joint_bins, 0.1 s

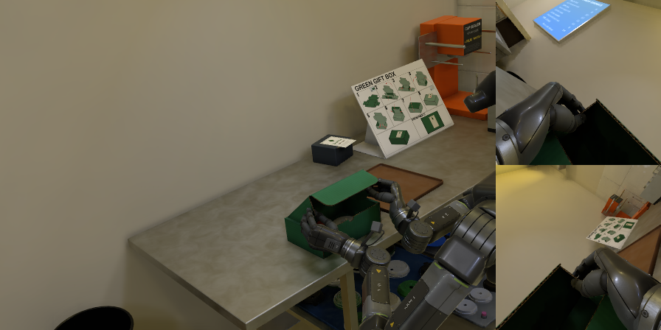R joints 61 14 -85 103 -62 -106 164, 544 -27 130, 94 25 25, 17 -94 30, 0, tips 15 39 124, 20 54 126, 4 52 125, -13 48 120, -27 48 109. L joints 32 39 -46 117 -66 -62 173, 566 194 130, 87 -43 24, -36 -88 -31, 0, tips 16 -39 124, 21 -54 126, 4 -51 125, -12 -49 121, -27 -48 109. Torso joints 181. Base. Camera -475 1245 914, 71 -59 -38, -67 -73 -14

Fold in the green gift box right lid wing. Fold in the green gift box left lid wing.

127 128 130 128 127 129 127 0 128 128 128 128 128 128 128 128 128 128 128 128 128 128 128 127 127 131 127 128 131 128 0 128 128 128 128 128 128 128 128 128 128 128 128 128 128 128 128 128 128 128
